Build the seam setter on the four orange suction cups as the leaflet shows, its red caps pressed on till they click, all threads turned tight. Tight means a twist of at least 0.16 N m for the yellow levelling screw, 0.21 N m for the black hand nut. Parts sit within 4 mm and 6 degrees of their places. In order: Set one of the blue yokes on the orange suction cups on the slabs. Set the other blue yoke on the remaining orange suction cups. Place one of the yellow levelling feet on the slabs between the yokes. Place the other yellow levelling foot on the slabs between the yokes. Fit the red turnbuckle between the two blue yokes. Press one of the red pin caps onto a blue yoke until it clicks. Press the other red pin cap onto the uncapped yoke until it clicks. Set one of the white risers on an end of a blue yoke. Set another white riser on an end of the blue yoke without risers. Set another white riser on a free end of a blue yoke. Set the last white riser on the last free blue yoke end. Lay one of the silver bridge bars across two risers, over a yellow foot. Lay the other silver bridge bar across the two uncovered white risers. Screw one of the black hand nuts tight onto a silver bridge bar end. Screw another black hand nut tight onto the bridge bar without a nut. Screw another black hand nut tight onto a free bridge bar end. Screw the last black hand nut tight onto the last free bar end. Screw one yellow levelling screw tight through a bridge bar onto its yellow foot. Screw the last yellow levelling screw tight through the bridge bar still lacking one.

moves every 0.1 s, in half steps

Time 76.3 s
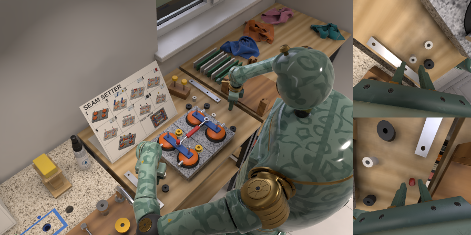C550 R575778500500600500523500597031e642696499 L480770388500600500597500477034e487705316

R500518500
hold
hold
R502500498500500502478
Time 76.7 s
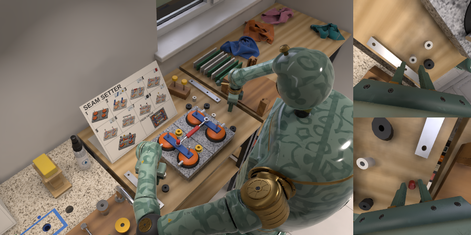C550 R575780500500600500524500597031e642697499 L480770388500600500597500477034e487705316

hold
R500498500
hold
hold
hold
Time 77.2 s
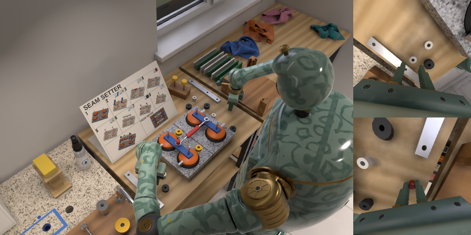C550 R575781500499600500524500597017e642697499 L479770388500600500597500477034e487705316

R495480494
R486458483
R466448463
R449446445
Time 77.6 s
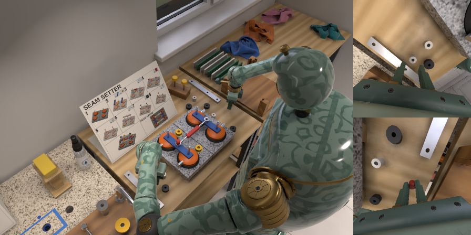C550 R571773496499600500524500597017e641696499 L480770388500600500597500477034e487705316

R440446435500500498500
R437446432
R437444432
R440444433
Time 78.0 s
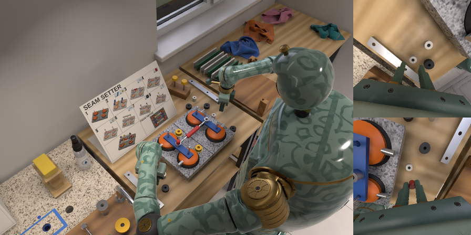C550 R557761482499600501524499597017e628703500 L479770388500600500597500477034e487705316

R440446433
R440446435
R440448435
R444456439
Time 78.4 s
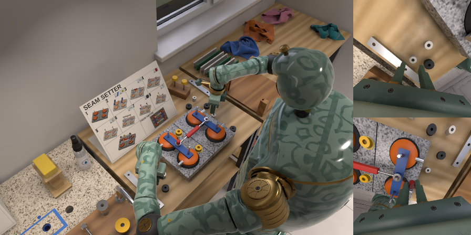C550 R544750467499600501524499597017e609705500 L479770388500600500597500477034e487705316

R462482457
R482508478e475518486
R493514493
hold
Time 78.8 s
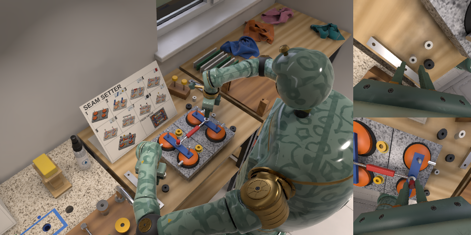C550 R538749461499600500524500597017e600707497 L480770388500600500597500477034e487705316

hold
hold
hold
R504506498
R506514495
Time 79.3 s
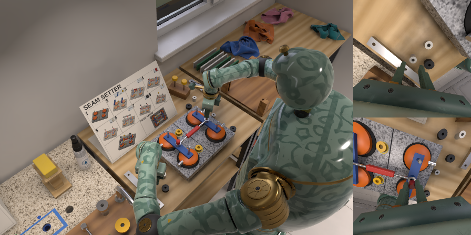C550 R538749461499600500524500597017e601707497 L479770388500600500597500477034e487705316

R504516498
R502514500
hold
hold
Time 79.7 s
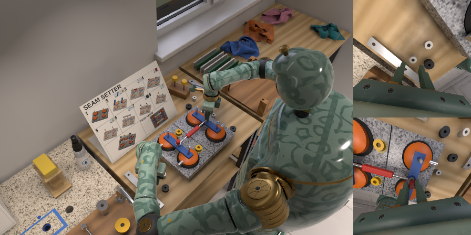C550 R539752461499600500524500597017e602709496 L479770388500600500597500477034e487705316

hold
R500506498
R500514498
R500518500
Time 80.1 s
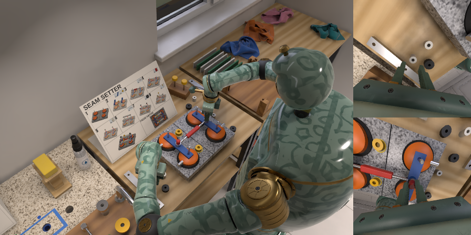C550 R539754461499600500524500597017e602710496 L479770388500600500597500477034e487705316

R500516500
R500522500
R502528500
R502528500
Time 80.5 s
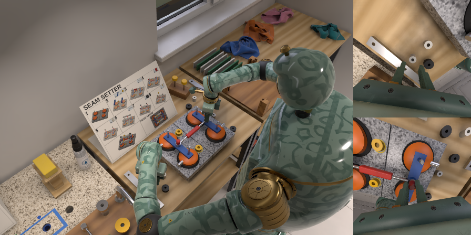C550 R539755461498600501524500597017e602710496 L480770388500600500597500477034e487705316

R502522500
R502512500
R502504500
R502498500
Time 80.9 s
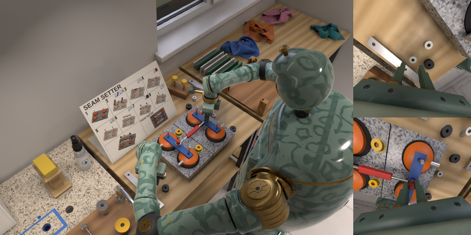C550 R539755461499600501524500597017e602711496 L479770388500600500597500477034e487705316

R502492500
R502490498
hold
R500494500
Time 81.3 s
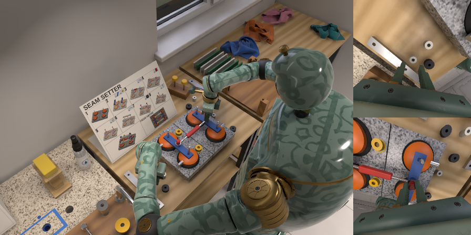C550 R539754461499600501524499597017e602710496 L479770388500600500597500477034e487705316

R500496500
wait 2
R500500500
R500504500500500500511
hold
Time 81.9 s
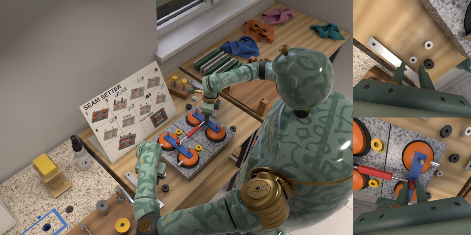C550 R539755461499600501524499597028e602710496 L479770388500600500597500477034e487705316

hold
hold
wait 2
R502478500
R502456504500498500500
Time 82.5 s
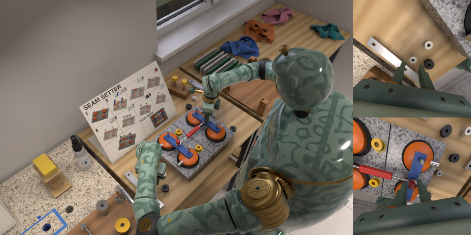C550 R539753461499600501524500597028e601709496 L479770388500600500597500477034e487705316

R510452519500488500500e509472515
R522460538500476500506e530478515
R527482552500468500500
R529506556500466500500
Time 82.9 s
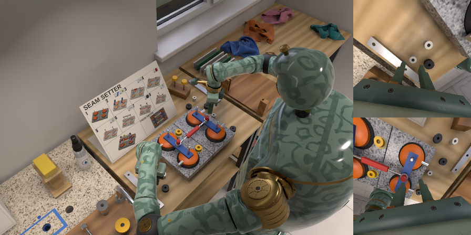C550 R542745468499600501508499600034e607704500 L480770388500600500597500477034e487705316

R529518558500464500500
R529524558500464500500
R527540554500466500500
R524558546502470500500e545528486
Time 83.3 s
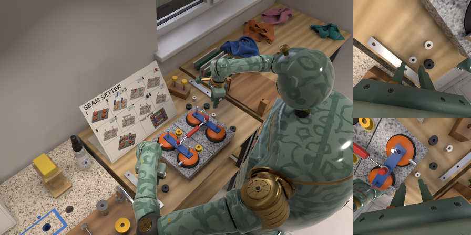C550 R549751480499600500482500598034e618705500 L480770388500600500597500477034e487705316

R517574531502480500500
R507578513
R502562504500498502500
R502542500
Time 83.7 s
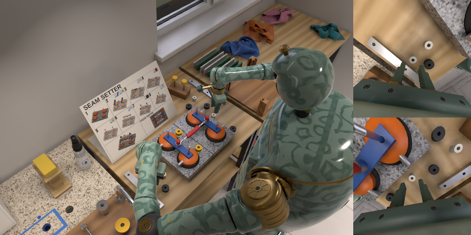C550 R551767485499600500473500596034e623713495 L479770388500600500597500477034e487705316

R502522500
R500506500502500500500
hold
R500498498
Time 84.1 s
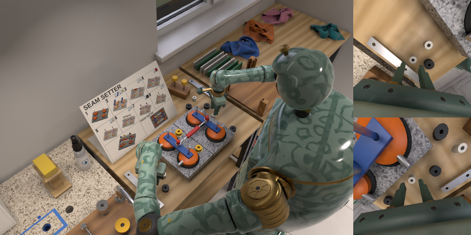C550 R551770485499600501473499596034e623714495 L479770388500600500597500477034e487705316

hold
hold
R502514500
R502530498
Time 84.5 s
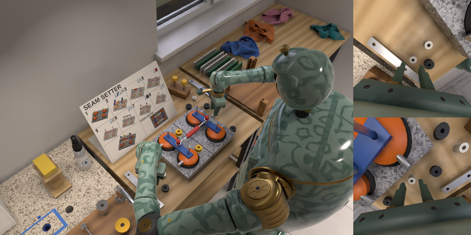C550 R551772485499600501473499596034e623714494 L479770388500600500597500477034e487705316

R502542498
R502542500500498500500
R502532500
R500518500
